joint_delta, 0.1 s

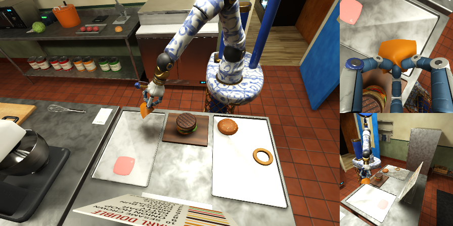R joints 33 22 -17 111 -1 22 136, 397 -409 163, 21 -40 -89, -97 1 -23, 7, tips 0 -16 132, 16 9 131, 1 0 132. Torso joints 577. Base. Camera 924 -136 755, -62 -20 -75, -19 98 -10

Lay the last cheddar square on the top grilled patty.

R469450518578480468486497t500506497i494497496m506496495
